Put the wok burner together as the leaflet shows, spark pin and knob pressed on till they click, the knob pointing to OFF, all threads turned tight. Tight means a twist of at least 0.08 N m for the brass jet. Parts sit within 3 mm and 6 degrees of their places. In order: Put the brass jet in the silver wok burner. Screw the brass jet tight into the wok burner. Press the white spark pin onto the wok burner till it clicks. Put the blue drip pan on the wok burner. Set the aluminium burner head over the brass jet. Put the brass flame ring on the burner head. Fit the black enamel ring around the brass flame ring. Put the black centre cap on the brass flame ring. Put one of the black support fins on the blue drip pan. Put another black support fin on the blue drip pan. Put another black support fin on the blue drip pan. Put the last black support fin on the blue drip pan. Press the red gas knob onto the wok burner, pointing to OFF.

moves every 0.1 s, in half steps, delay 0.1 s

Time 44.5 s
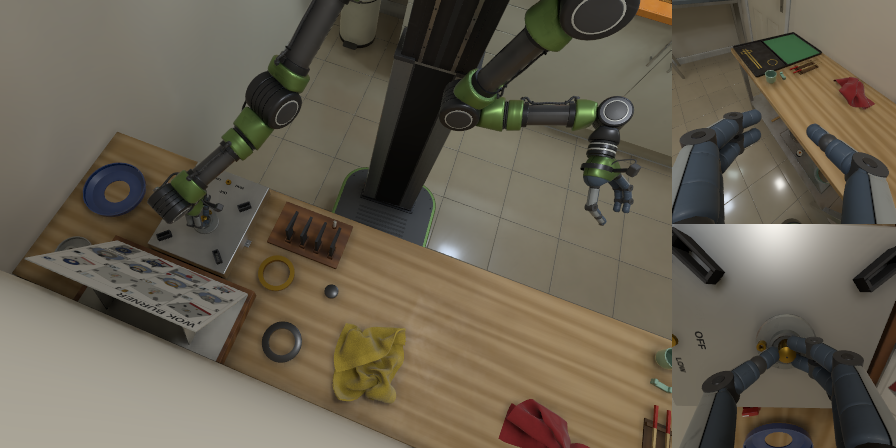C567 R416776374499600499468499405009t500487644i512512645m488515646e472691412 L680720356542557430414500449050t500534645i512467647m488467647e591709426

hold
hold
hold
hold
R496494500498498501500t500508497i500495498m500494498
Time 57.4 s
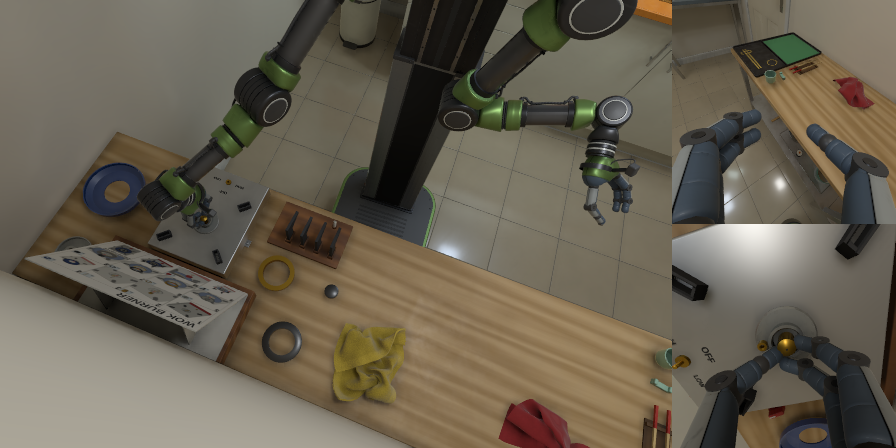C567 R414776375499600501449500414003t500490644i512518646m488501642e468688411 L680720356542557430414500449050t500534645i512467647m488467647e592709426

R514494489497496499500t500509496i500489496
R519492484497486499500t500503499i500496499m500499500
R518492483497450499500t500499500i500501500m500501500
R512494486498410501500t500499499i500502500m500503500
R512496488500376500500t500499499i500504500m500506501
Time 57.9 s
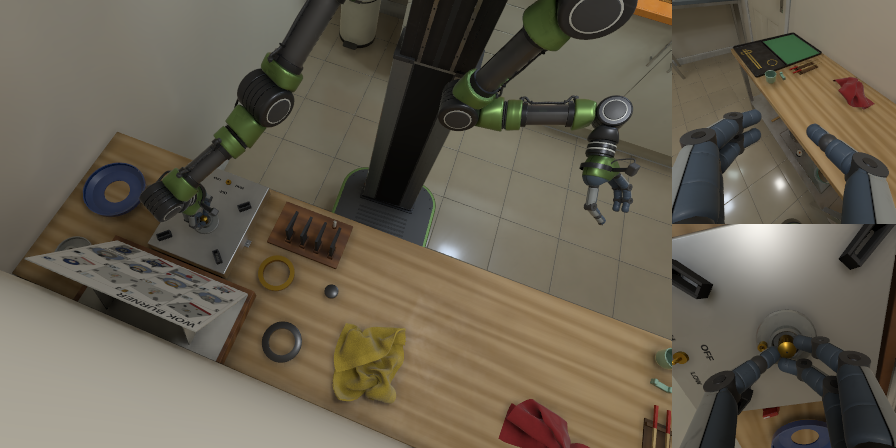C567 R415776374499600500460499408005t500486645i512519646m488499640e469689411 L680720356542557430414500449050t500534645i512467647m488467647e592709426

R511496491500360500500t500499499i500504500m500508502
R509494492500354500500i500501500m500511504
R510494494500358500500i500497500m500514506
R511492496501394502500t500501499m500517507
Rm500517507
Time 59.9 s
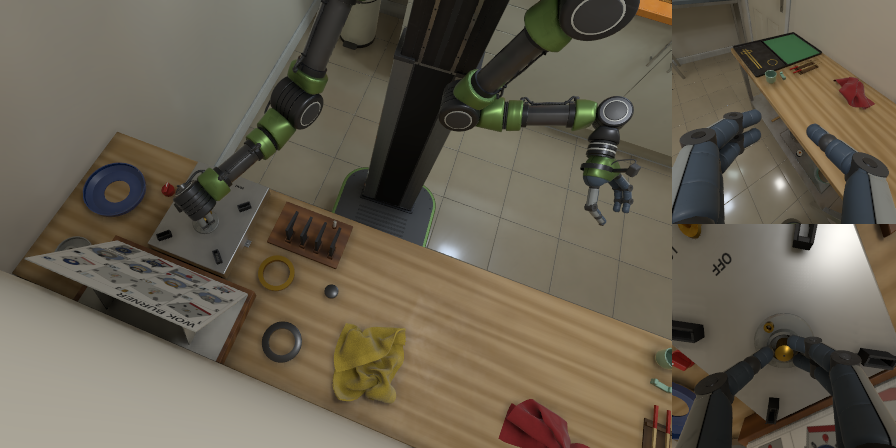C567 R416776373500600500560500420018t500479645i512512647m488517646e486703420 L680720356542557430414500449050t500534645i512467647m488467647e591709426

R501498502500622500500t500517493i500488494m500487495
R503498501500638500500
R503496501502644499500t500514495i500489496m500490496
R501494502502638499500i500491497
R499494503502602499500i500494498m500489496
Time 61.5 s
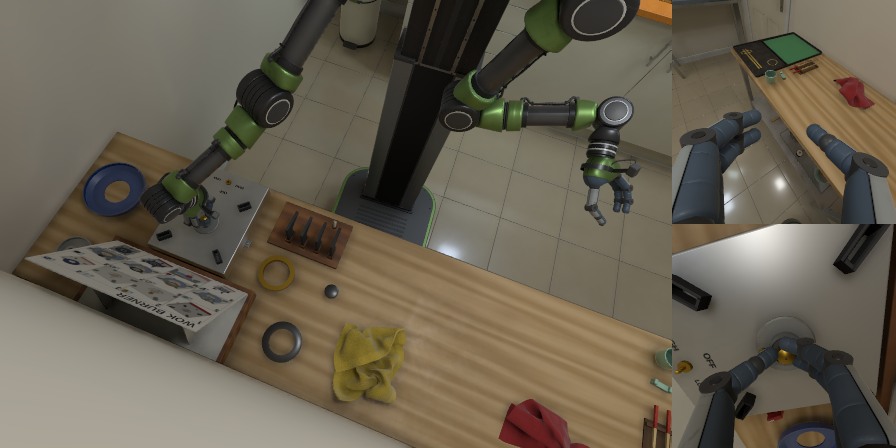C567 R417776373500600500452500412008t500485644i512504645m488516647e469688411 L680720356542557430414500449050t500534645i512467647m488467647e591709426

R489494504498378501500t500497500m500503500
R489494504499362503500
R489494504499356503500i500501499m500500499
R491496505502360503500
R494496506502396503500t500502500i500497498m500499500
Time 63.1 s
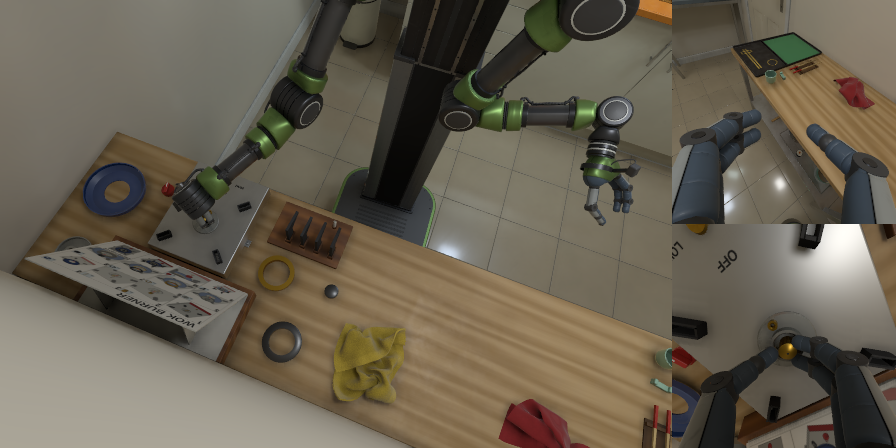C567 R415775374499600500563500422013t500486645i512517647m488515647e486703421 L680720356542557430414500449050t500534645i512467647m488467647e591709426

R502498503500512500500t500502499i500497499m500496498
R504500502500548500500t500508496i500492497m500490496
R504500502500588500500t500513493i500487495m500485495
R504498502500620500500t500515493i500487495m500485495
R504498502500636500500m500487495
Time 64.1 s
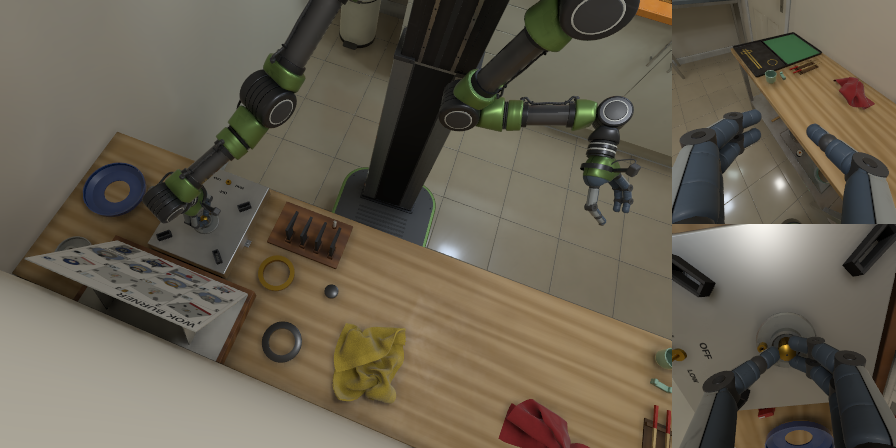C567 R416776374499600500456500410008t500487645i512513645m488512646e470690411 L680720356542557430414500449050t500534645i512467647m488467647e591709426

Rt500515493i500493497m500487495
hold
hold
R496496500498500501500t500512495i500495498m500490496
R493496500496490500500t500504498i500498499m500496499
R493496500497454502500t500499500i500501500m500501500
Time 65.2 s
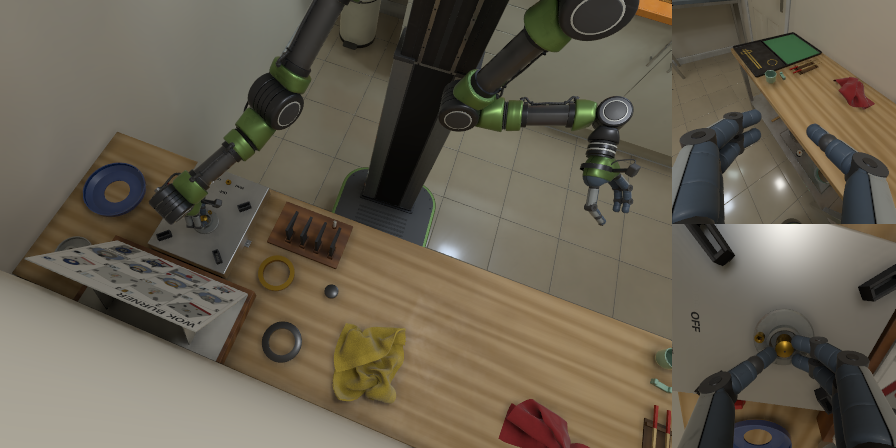C567 R414776374500600498503498400016t500483645i512517646m488516646e476695414 L680720356542557430414500449050t500534645i512467647m488467647e591709426

R502496503502398503500
R502496503502440503500
hold
Ri500498499
hold
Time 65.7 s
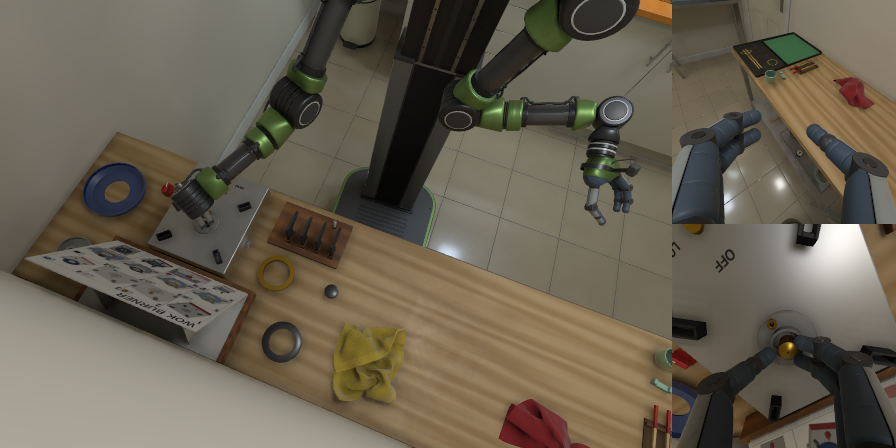C567 R414775374499600499562500421019t500483644i512519645m488518646e485703420 L680720356542557430414500449050t500534645i512467647m488467647e591709426

R501498502i500498500
Rt500501501i500503501m500496500
R504500502502500499500t500502501
R505500501i500503501m500496500
R507500500502502499500t500504501m500496501
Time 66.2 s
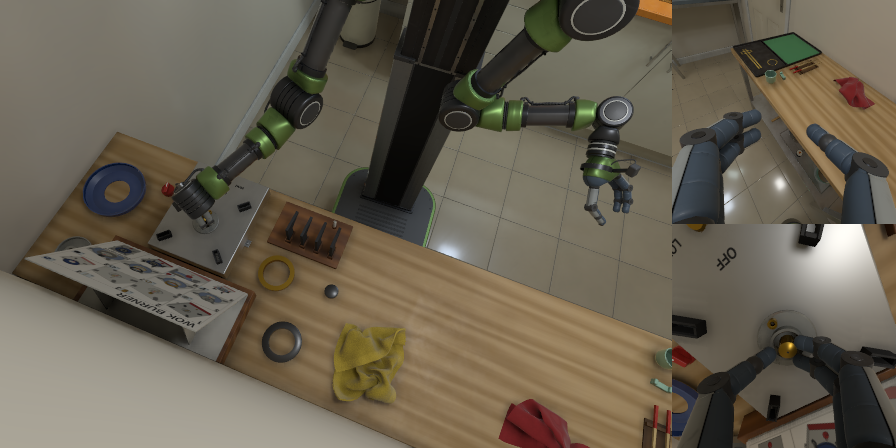C567 R414776374499600499563500422018t500483645i512520646m488516646e486703421 L680720356542557430414500449050t500534645i512467647m488467647e591709426

R505500501t500504500m500501500
R504500502500504500500t500505500m500501500
R504500502500512500500t500504498i500497499m500497498
R504500502500548500500t500509496i500492498m500491497
R505498501500590500500t500514493i500488497m500486495
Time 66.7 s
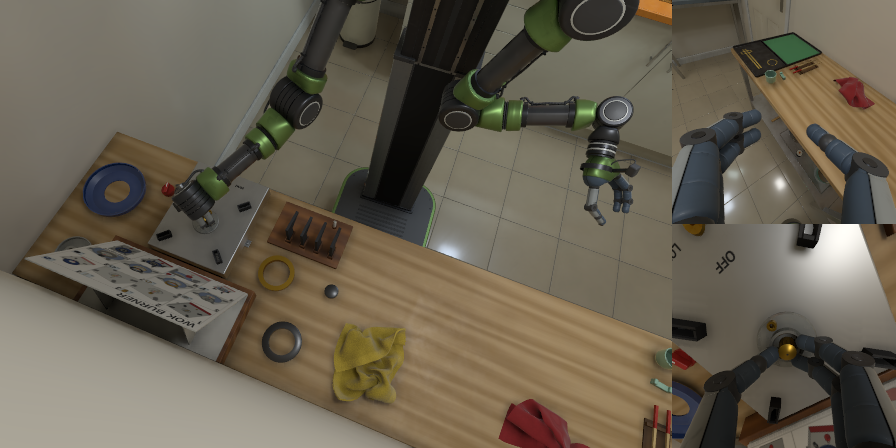C567 R415776374500600500561500421014t500487646i512521646m488515646e485703420 L680720356542557430414500449050t500534645i512467647m488467647e591709426

R505498501500622500500t500515493i500489497m500486495
R507498500500638500500t500516492m500487495
R507496500501644497500m500491497
R512496500501640497500t500515493i500490496m500497499
R512494500501604497500m500498499
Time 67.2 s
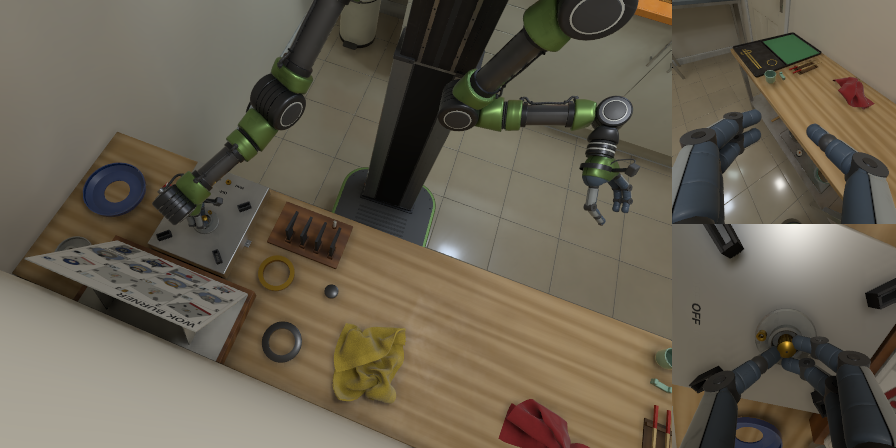C567 R414776374499600499492499400004t500488644i512517646m488502642e474693413 L680720356542557430414500449050t500534645i512467647m488467647e591709426

hold
R511494496501526497500
Rt500512495i500488496
R512494493
hold
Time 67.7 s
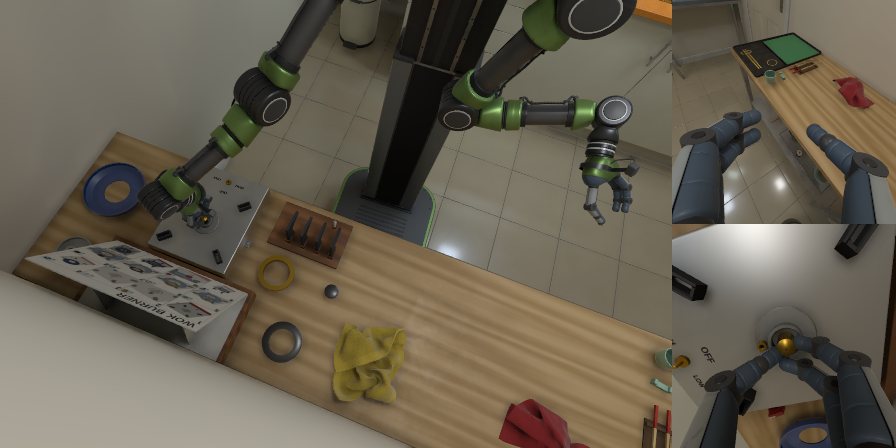C567 R414776375499600500449500414003t500490644i512518646m488501642e468688411 L680720356542557430414500449050t500534645i512467647m488467647e592710426

Rt500509496i500491497
R518494487499496498500t500503499i500497499
R523492484499486498500t500499500i500501500m500501500
R520492483497450499500t500498500i500502500m500503500
R515494486497410499500t500499499i500504500m500505501
R514498489499376498500t500499499m500507502
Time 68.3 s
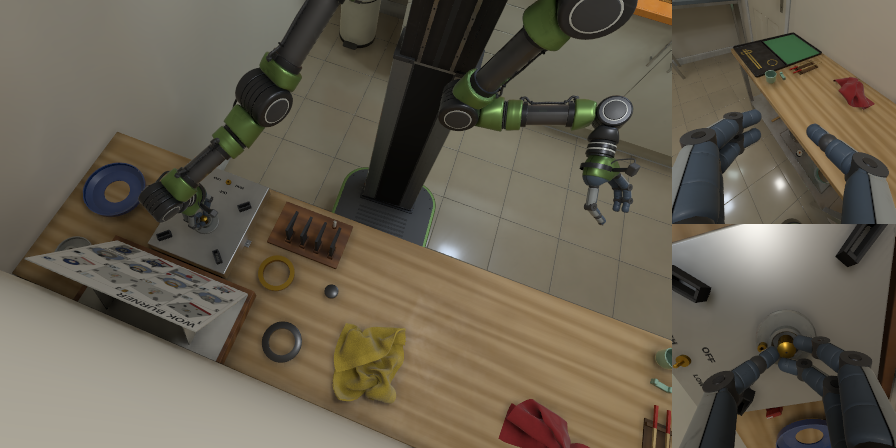C567 R415776374499600500455500411007t500485645i512519646m488499640e469689411 L680720356542557430414500449050t500534645i512467647m488467647e592709426

R514496489499360498500t500500499i500501500m500509503
R514496492500354500500i500497500m500512505
R515494494500360500500t500502499i500495500m500515506
R513492495501394502500t500502499i500496500m500519508
Rm500518507
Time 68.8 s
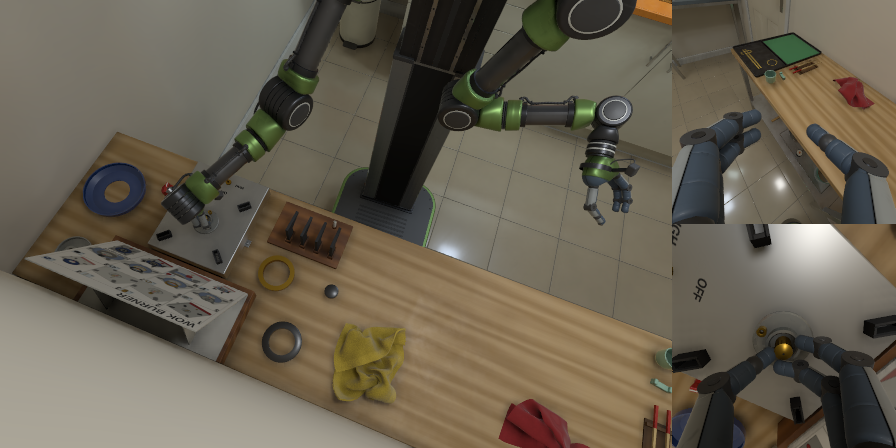C567 R415776373500600498540498408010t500482645i512519646m488497638e482700417 L680720356542557430414500449050t500534645i512467647m488467647e592710426

Rt500506498m500517507
Rt500508497
Rt500509497m500497499
Rt500510497m500492497
Rt500502500i500498501m500499501
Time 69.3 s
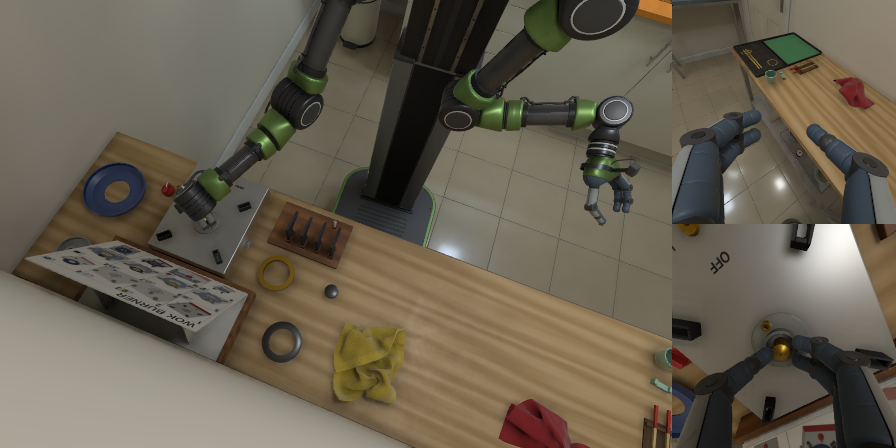C567 R416775373500600499563499422019t500480645i512517646m488515646e486703420 L680720356542557430414500449050t500534645i512467647m488467647e591709426

R505498504t500499500i500497501m500500502
R502500508m500501503
R501502509t500499500i500495500m500498501
R499500505503502501500i500495500m500496500
R499500505503504501500i500495500m500499500
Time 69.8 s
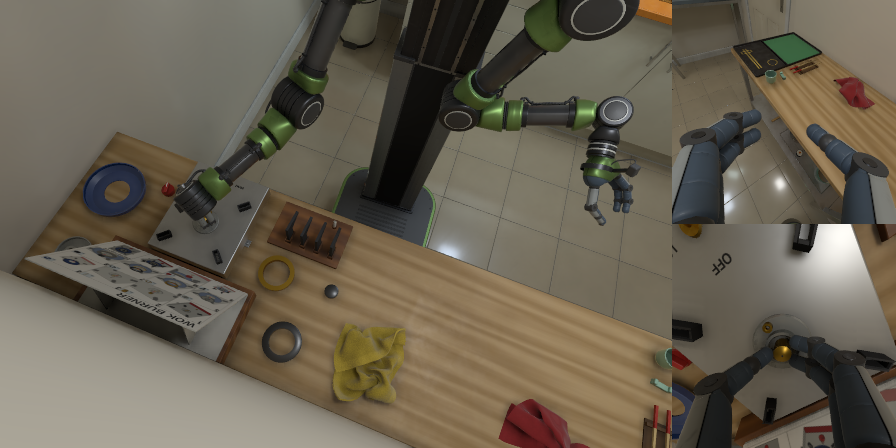C567 R416776373500600499563499422017t500479645i512514647m488512647e486703421 L680720356542557430414500449050t500534645i512467647m488467647e591709426

R499500503500512500500i500495500m500500499
R500500504500548500500i500497500m500500499
R502498503500590500500t500506498i500495498m500494498
R502498503500622500500t500512496i500491496m500488496
R501498502500638500500t500517493i500488494m500484494
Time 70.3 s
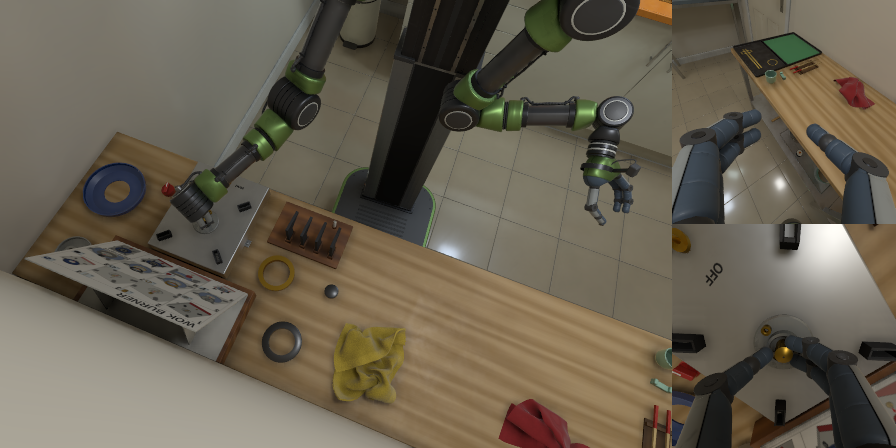C567 R416776373500600499546499411014t500480645i512509647m488513647e483701418 L680720356542557430414500449050t500534645i512467647m488467647e591709426

R500496504502644499500t500514494
R503496505502640499500i500492496m500485494
R501494506503604498500t500513495i500495498m500484494
Ri500497499m500482493
Ri500499500m500482493
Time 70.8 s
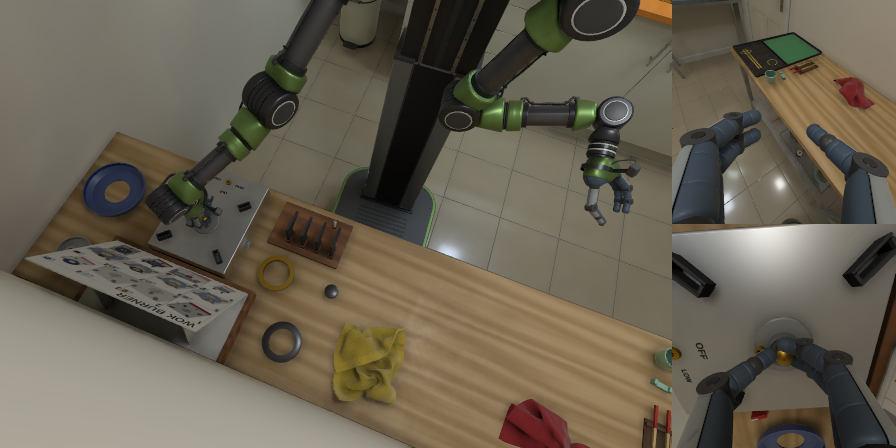C567 R417776373499600499459499409006t500484643i512502644m488513647e470690411 L680721356542557430414500449050t500534645i512467647m488467647e591709426

R500496507
hold
hold
R496496509501500502500t500508497m500486494
R493496511501492502500t500503499i500500499m500495498
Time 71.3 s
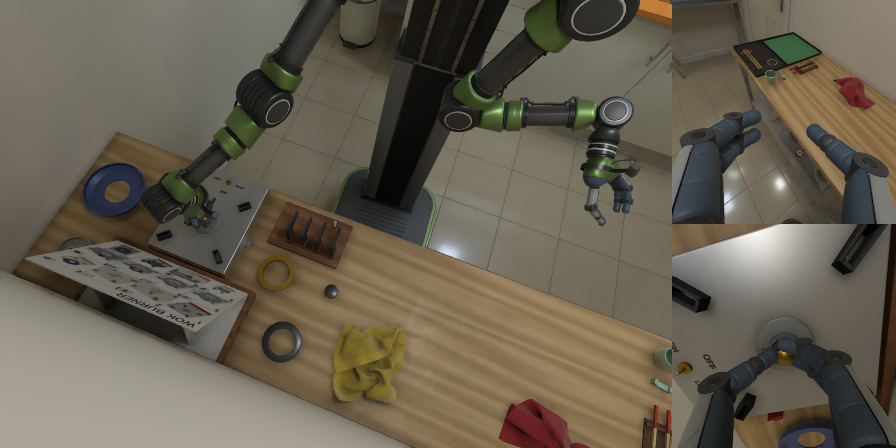C567 R417776373500600500450500413006t500485643i512502644m488514647e469688411 L680720356542557430414500449050t500534645i512467647m488467647e591709426

R490496511501456502500t500499500i500501500m500501500
R490496511501414502500t500497500i500502500m500502500
R489496509501380502500t500496500i500503500m500503500
R491496508501362502500m500503500
R490496506501356502500i500501499m500503500
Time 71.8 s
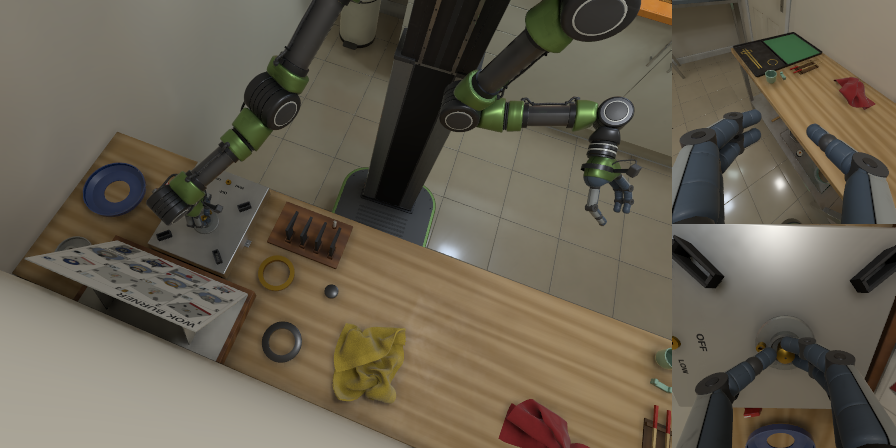C567 R416776374500600500483500401012t500483643i512506645m488516647e473693412 L681721356542558430414500449050t500534645i512467647m488467647e591709426

R490496506501360502500t500501500i500499499m500502500
R491496505504396502500t500504500i500497498m500501500
Ri500494497
R496498505502474503500i500491497
Ri500489496
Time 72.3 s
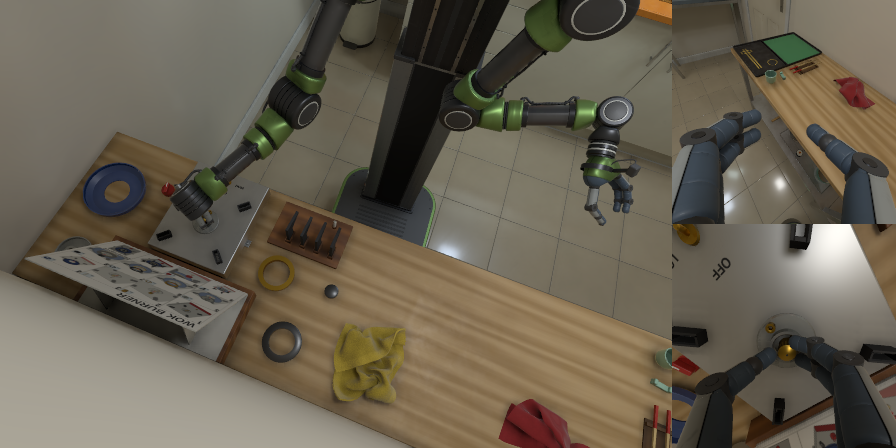C567 R415776374500600500559500419016t500484643i512514646m488519647e485702420 L680720356542557430414500449050t500534645i512467647m488467647e591709426

Ri500488495
Ri500486495
R498498504t500499502i500497499m500494499
R497498502t500500502i500500501m500493499
R497500499498498501500t500501502i500501501
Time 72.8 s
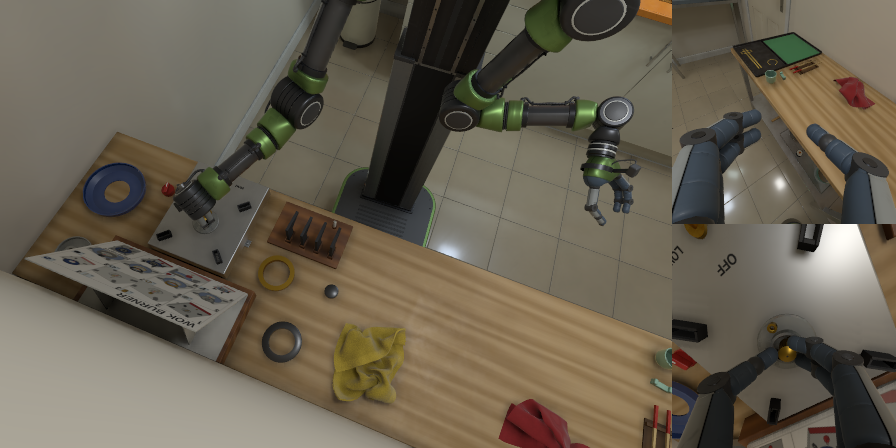C567 R415776374500600500562500422014t500485644i512513646m488518647e486703421 L680721356542557430414500449050t500534645i512467647m488467647e591709426

R497500499t500503501m500499499
R497500499498500501500t500504500
R498500501498504501500t500501500m500498500
R498500501500512500500t500506498i500493498m500492498
R498500501500548500500t500511495i500488496m500487496
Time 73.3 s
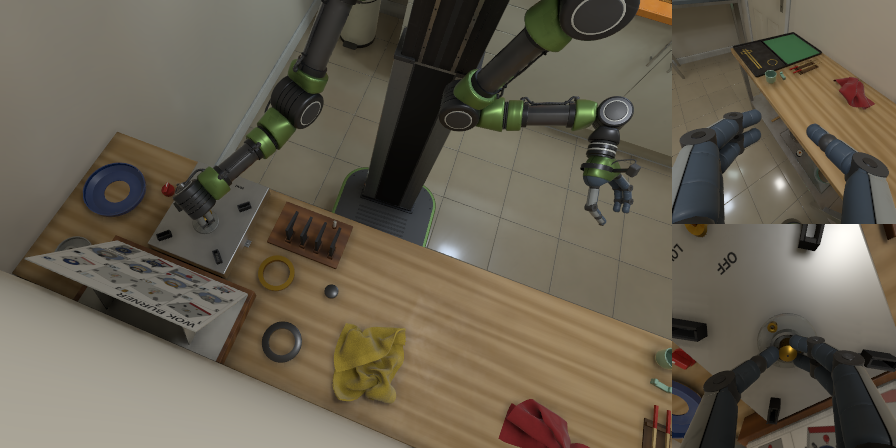C567 R415776374499600500562500422013t500486646i512515647m488517647e486703421 L680720356542557430414500449050t500534645i512467647m488467647e591709426

R500500500500588500500t500516492i500485494m500484494
R500498500498622501500
R500498500500638500500
R498496501500646500500i500490496
R496496500502640499500i500493497
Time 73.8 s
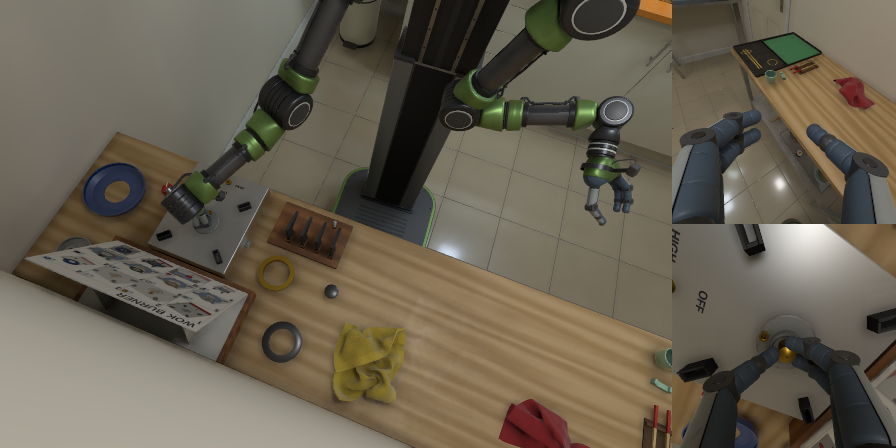C567 R416776374499600499512499401008t500487645i512509645m488515647e478696415 L680720356542557430414500449050t500534645i512467647m488467647e591709426

R494496501502604499500
R492496502502562499500i500499499
hold
hold
Rt500515493i500502500
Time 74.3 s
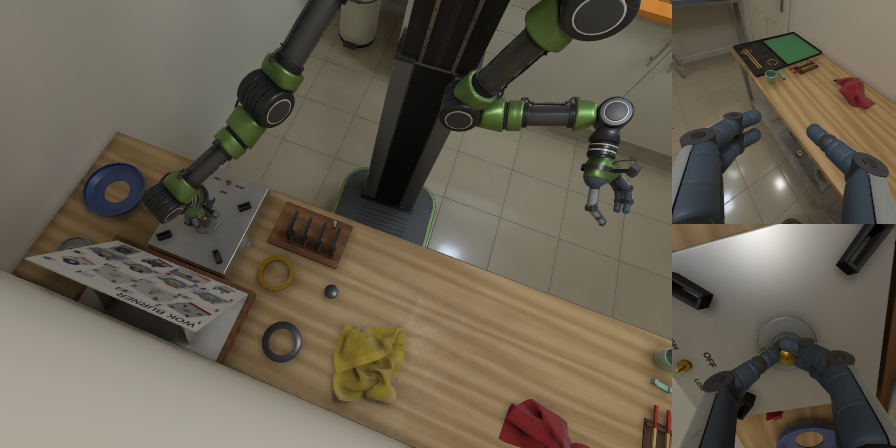C567 R417776374500600500451500413005t500488644i512504644m488516647e469688411 L680721356542558430414500449050t500534645i512467647m488467647e591709426

hold
R499500503500500500500
hold
hold
hold
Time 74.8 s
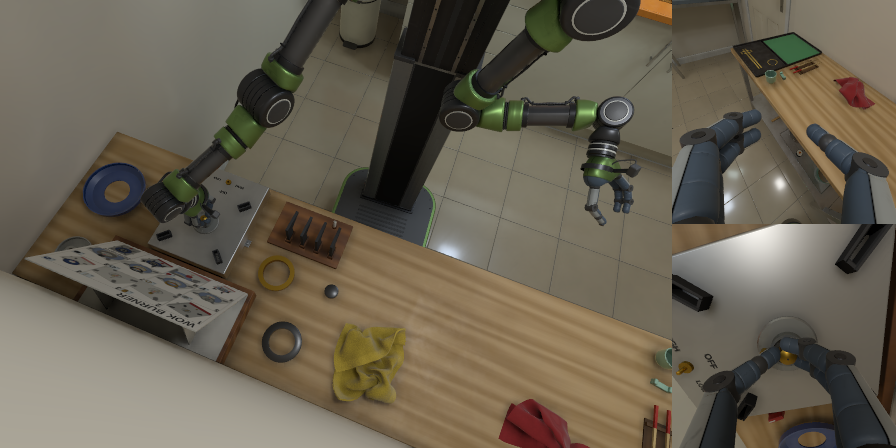C567 R417776374500600500451500413005t500488644i512505644m488517647e469689411 L680720356542557430414500449050t500534645i512467647m488467647e591709426

R501498502500500500500
hold
hold
hold
R501498502500500500500
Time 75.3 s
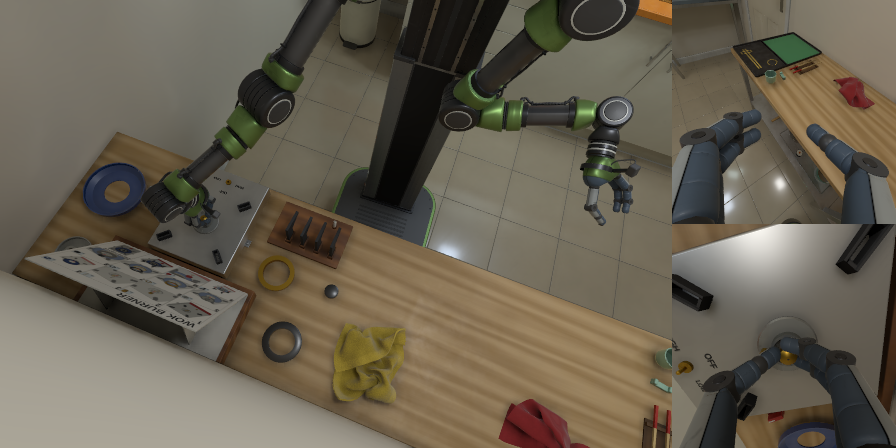C567 R417776374500600500451500413005t500488644i512505644m488517647e469689411 L680720356542557430414500449050t500534645i512467647m488467647e591709426

hold
Ri500502501m500483494
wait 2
R495496503t500508497m500490497
R490496503500498500500t500501500i500500499m500499500
R488492503500478500500t500499500i500502500m500501500
R488490503499454503500t500498500i500503500m500503500
R490482503499434503500t500497499i500505500m500505500
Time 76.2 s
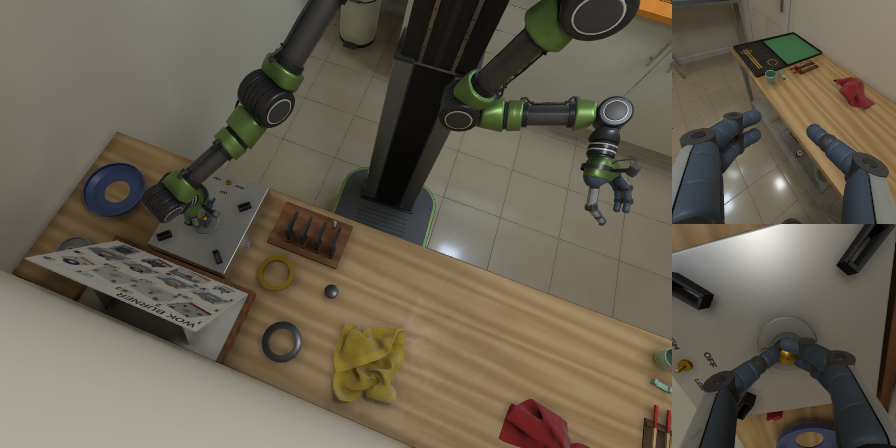C567 R417776374500600500454500411007t500487645i512505644m488517647e469689411 L680721356542557430414500449050t500534645i512467647m488467647e591709426

R492474502499422503500t500495500i500511501m500506500
R492464502501418502500t500494500i500514501m500503500
R499462505503420501500i500514502m500499500
R503470505503440501500t500497501i500507502
Ri500502501
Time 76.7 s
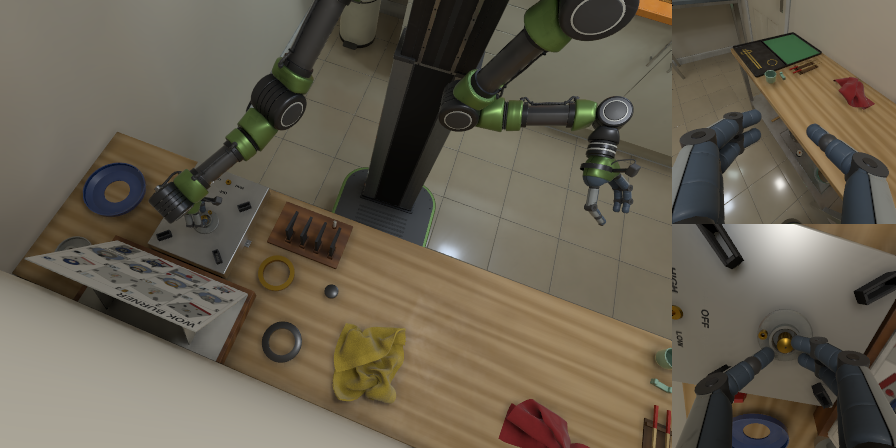C567 R415772374499600500501500400023t500480645i512518646m488522647e477696414 L680720356542557430414500449050t500534645i512467647m488467647e591709426

R505490501
hold
Ri500499500
hold
R504494502498500501500t500501500m500499500
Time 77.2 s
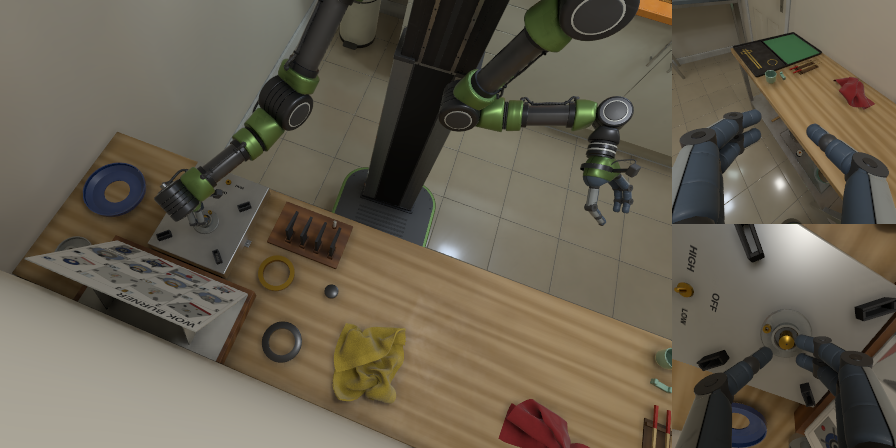C567 R415769374499600500516500401025t500479646i512521647m488520647e480698416 L680720356542557430414500449050t500534645i512467647m488467647e591709426

R520478502487506505500i500499500
R540460504474512511500i500499500
R560444506459518517500
R572436511448520522500
R581434510443526522500
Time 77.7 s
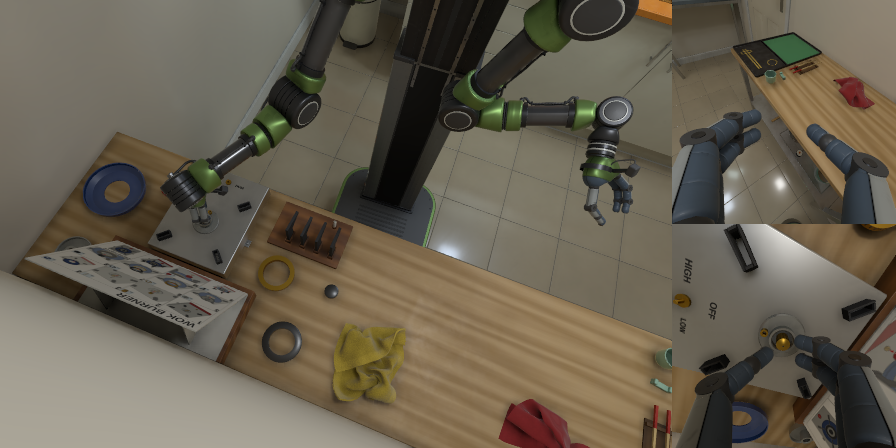C567 R419765374494599490512490401023t500480646i512519647m488519647e487704423 L680720356542557430414500449050t500534645i512467647m488467647e591709426

R583438511440534517500
R585442510442542509500
R582448509443546499500
R581456508447550489500
R577462505449552481500
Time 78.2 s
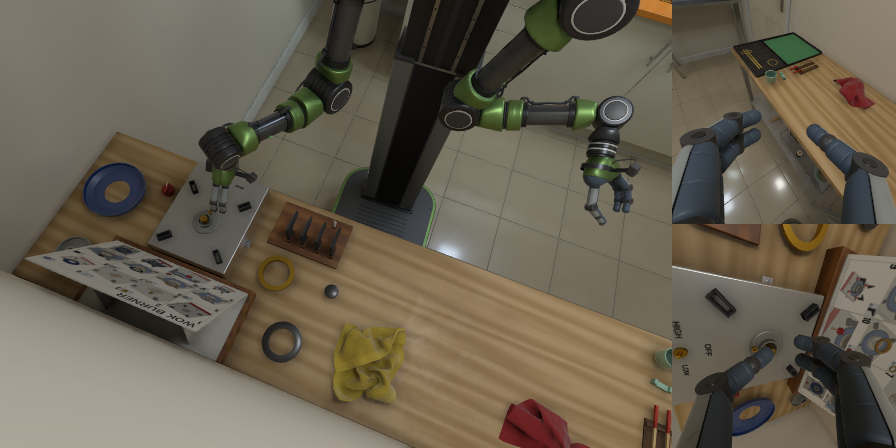C567 R435753375477587457492454411023t500480646i512519647m488519647e507714442 L680720356542557430414500449050t500534645i512467647m488467647e591709426

R576466506454552474500
R575470504457552470500
R576474506461552462500
R577476505466552458500
R580478506470550453500
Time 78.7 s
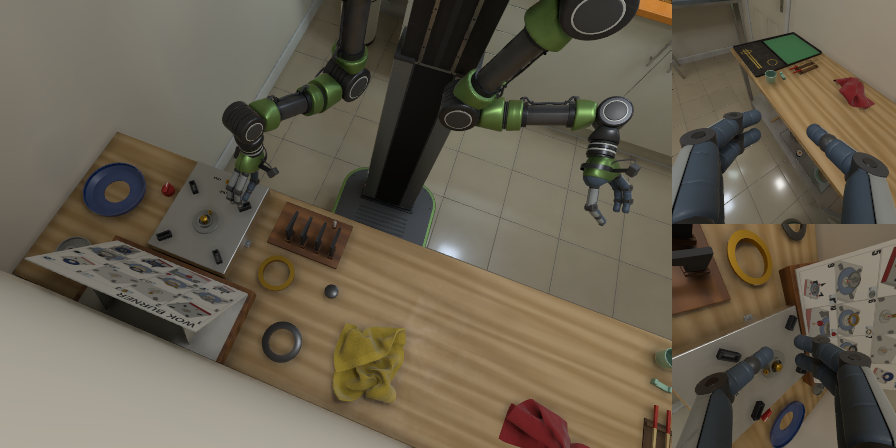C567 R449746375471575441455435439023t500480646i512519647m488519647e519715454 L680720356542557430414500449050t500534645i512467647m488467647e591709426

R586480505475550450500
R597482503483548447500
R610486502493548446500
R629494502508544447500
R645504502518544452500
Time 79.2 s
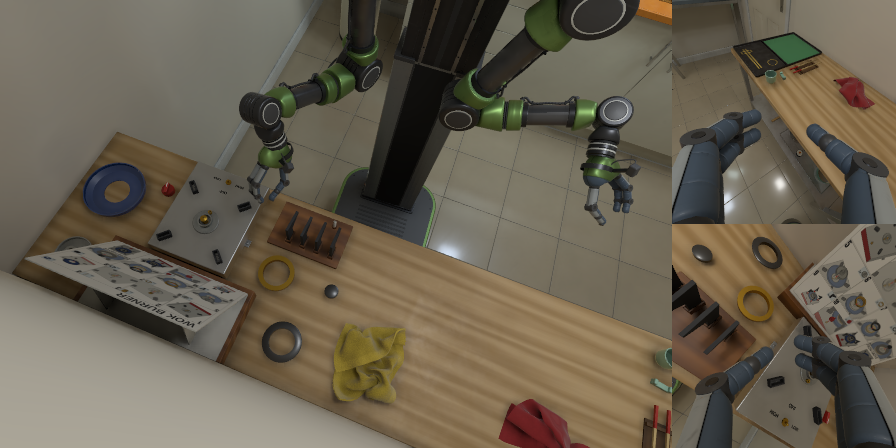C567 R467742375475575438420448471023t500480646i512519647m488519647e527714462 L680720356542557430414500449050t500534645i512467647m488467647e591709426

R653520502517548466500
R651536503508554482500
R636550505497560495500
R621560507489564504500
R606572507484564512500
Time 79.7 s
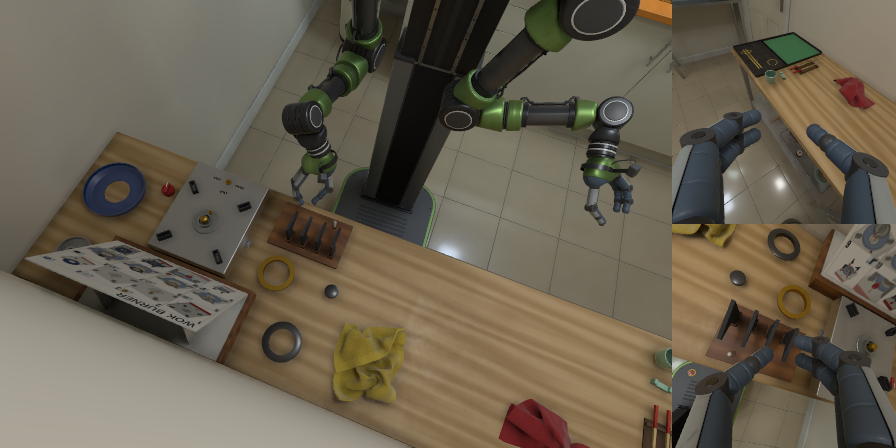C567 R495747375473584453405468499023t500480646i512519647m488519647e530711478 L680721356542557430414500449050t500534645i512467647m488467647e591709426

R594584505481564516500
R582594500481564518500
R570602496482562520500
R555594495484554516500
R541582494487546513500
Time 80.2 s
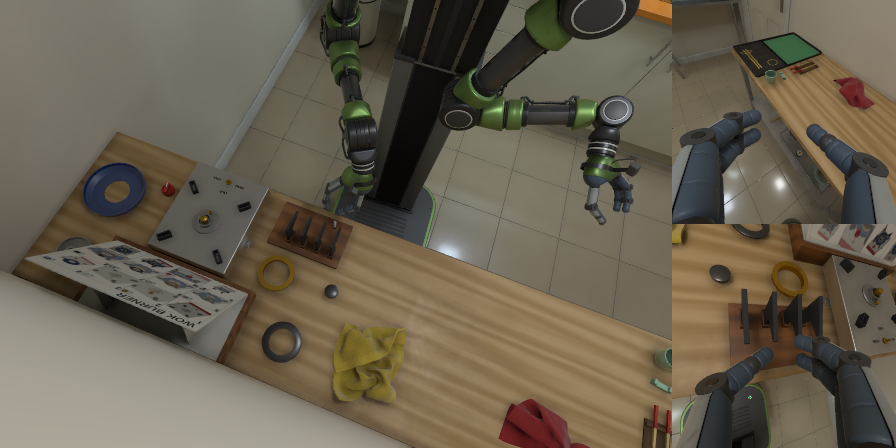C567 R512764377445576465419460543023t500480646i512519647m488519647e512709488 L680720356542557430414500449050t500534645i512467647m488467647e591709426

R526558496491532508500
R516538500494522506500
R508520502
R504510502
hold
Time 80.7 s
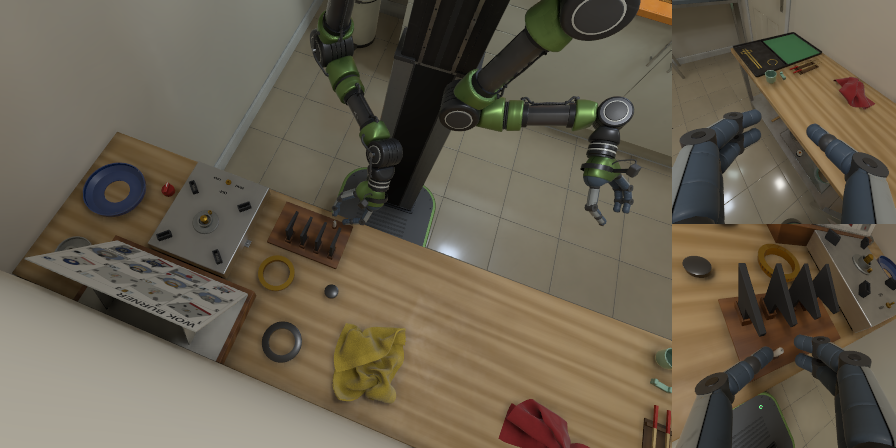C567 R517775376433569474433458562023t500480646i512519647m488519647e507711477 L680721356542557430414500449050t500534645i512467647m488467647e591709426

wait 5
R498500501
hold
hold
hold
R493514500500502500500
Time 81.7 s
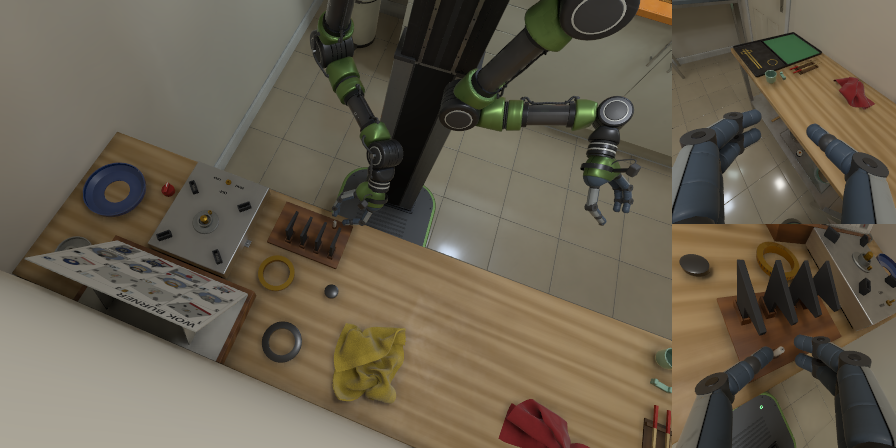C567 R517776376433569475434458562023t500480646i512519647m488519647e507712477 L680720356542557430414500449050t500534645i512467647m488467647e591709426

R486528499
R479542496503502501500
R478548494
R481544495
R485534495
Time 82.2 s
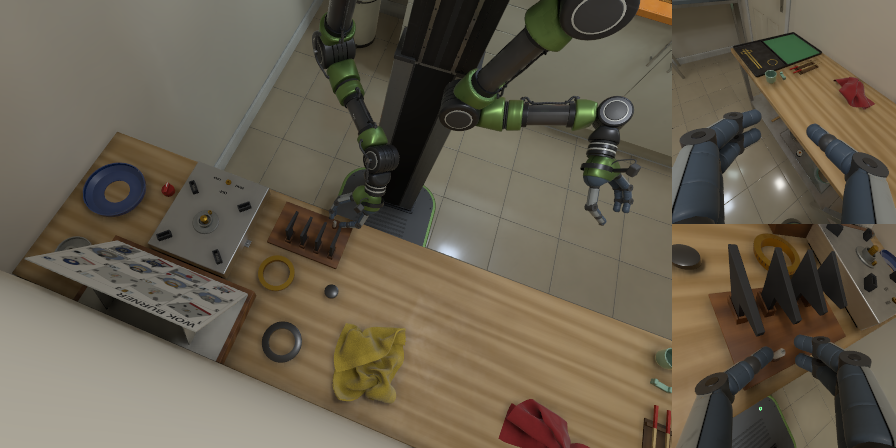C567 R515781376432569476435457562023t500480646i512519647m488519647e509712476 L680720356542557430414500449050t500534645i512467647m488467647e591709426

R491522496
R495514499
hold
hold
hold
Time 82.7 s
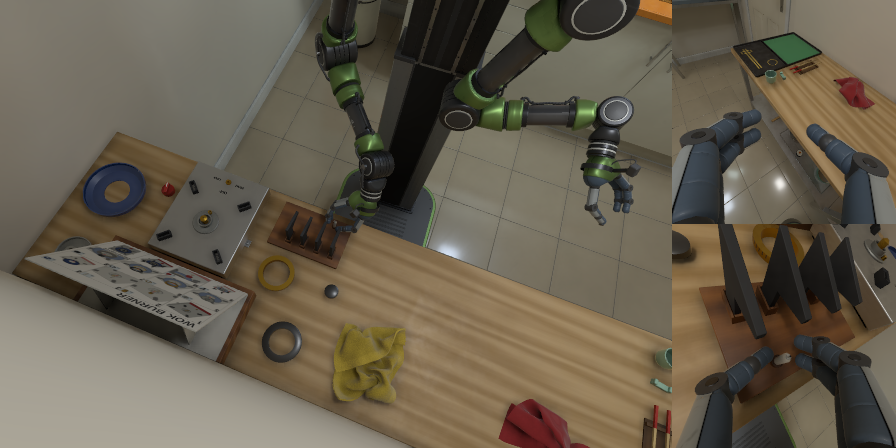C567 R513786375432570477435457562023t500480646i512519647m488519647e510712475 L680720356542557430414500449050t500534645i512467647m488467647e591709426

hold
Rt500519497m500480494
Rt500522495m500474488
Rt500519495
Rt500517493m500478487
Rt500523488m500476485
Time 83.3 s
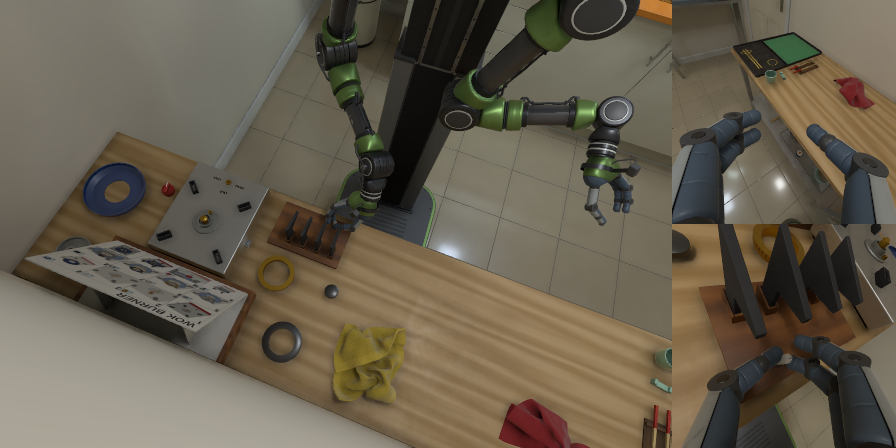C567 R513786375432570476435457562006t500490645i512519647m488508643e511712475 L680720356542557430414500449050t500534645i512467647m488467647e591709426

hold
hold
Rt500521489
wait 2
R499494503
R499490503
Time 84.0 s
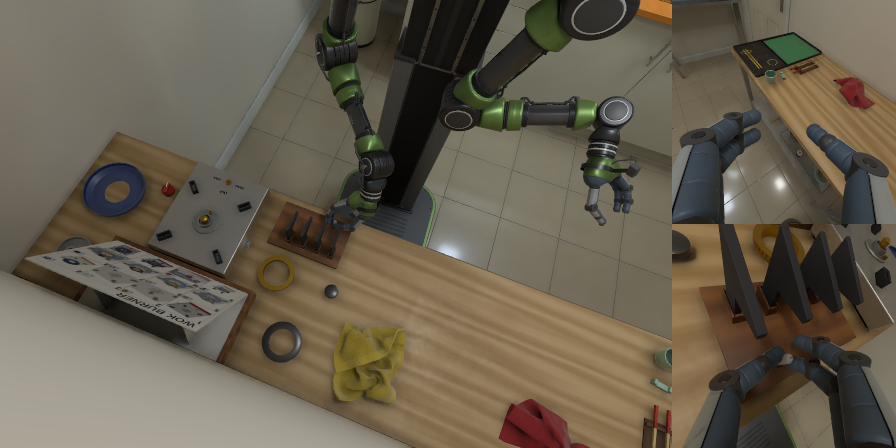C567 R513786375432570476435457562005t500492645i512519647m488509643e511712475 L680720356542557430414500449050t500534645i512467647m488467647e591709426

R499486503
R499484503
R499480503
R500476500
R500480500
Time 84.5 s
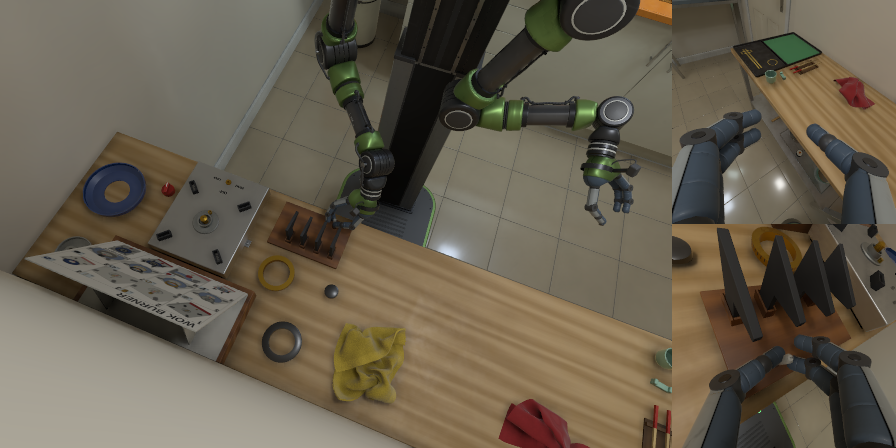C567 R512784375432570477435457562005t500493645i512519647m488509643e510712476 L680720356542557430414500449050t500534645i512467647m488467647e591709426

hold
hold
hold
hold
R494466501500498500500
R487432501500496500500
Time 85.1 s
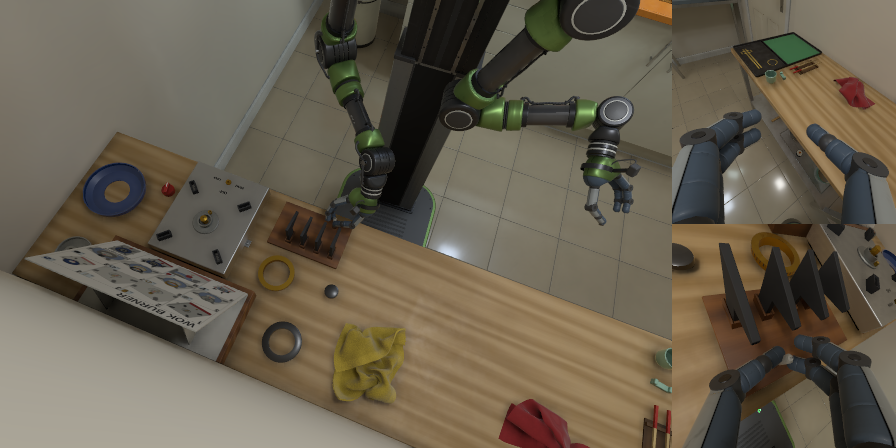C567 R512782375432570477435457562005t500493645i512519647m488509643e510712477 L680720356542557430414500449050t500534645i512467647m488467647e591709426

R473398502500492500500
R463382504500488500500
R454372504500486500500
R446368504498484501500
R441368502498484501500
